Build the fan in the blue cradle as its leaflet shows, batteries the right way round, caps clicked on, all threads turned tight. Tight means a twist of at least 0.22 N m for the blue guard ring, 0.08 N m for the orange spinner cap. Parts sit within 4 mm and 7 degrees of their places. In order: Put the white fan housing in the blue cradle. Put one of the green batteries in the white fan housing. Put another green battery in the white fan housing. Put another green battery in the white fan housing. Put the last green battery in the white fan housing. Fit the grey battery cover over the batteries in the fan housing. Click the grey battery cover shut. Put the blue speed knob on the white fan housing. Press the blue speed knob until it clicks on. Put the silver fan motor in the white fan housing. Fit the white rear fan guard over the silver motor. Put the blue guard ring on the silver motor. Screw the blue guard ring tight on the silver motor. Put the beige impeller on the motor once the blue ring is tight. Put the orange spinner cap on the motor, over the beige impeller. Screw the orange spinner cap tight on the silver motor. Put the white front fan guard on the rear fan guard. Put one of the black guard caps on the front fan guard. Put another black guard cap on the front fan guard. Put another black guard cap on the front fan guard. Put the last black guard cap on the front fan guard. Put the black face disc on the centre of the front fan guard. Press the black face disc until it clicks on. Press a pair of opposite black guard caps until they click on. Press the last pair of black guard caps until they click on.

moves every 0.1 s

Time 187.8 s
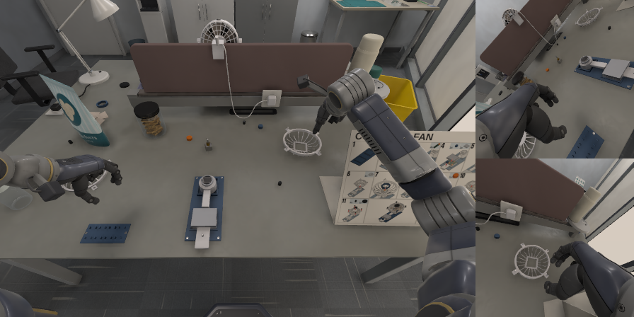C548 R562608381490599513556495583039t515520624i524574625m506574625r490540566l479539560e595591294 L411616323500600500458500409050t515486624i523421625m506421625r490460566l479461559e386608238 E500548

R495528542500528505500e462494530 L501500499500500500500
R496524536501524503500
R497520529500519502500
R499514520500514502500
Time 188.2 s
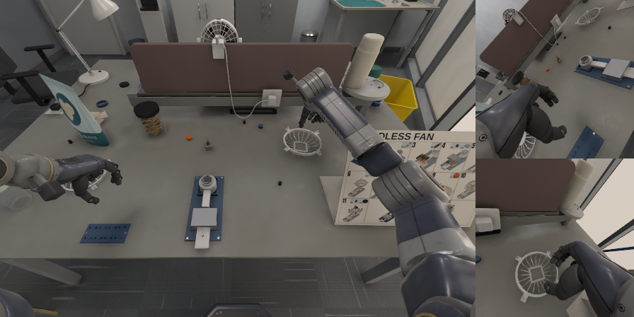C548 R559618397489598517581499558039t515520624i524574625m506574625r490540566l479539560e580588305 L411616323500600500458500409050t515486624i523421625m506421625r490460566l479461559e386608238 E500548

R500510511500509502500
R501505504500505501500
hold
hold
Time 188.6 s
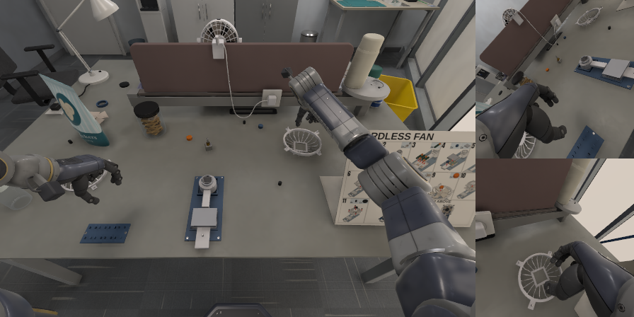C548 R559621401489598517586501551039t515520624i524574625m506574625r490540566l479539560e575586308 L411616323500600500458500409050t515486624i523421625m506421625r490460566l479461559e386608238 E500548

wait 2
R501500499
L501499499
R501500498
R501500498
L501499499
